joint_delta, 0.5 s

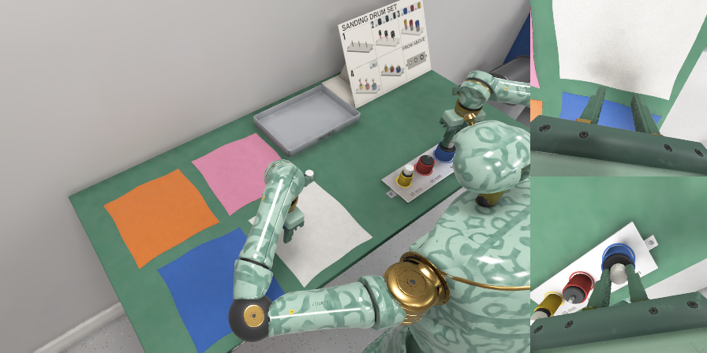R joints 134 76 -94 131 -117 125 -147, 420 -319 77, 0 0 -100, -35 -94 0, 25. L joints 111 69 -70 122 154 -137 17, 459 315 82, 0 -1 -100, -100 0 0, 42. Torso joints 131. Base. Camera 27 675 958, 53 -38 -76, -58 -82 0

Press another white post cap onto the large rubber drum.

R489505498501499487503490 L500498499498500499501500 B500500500
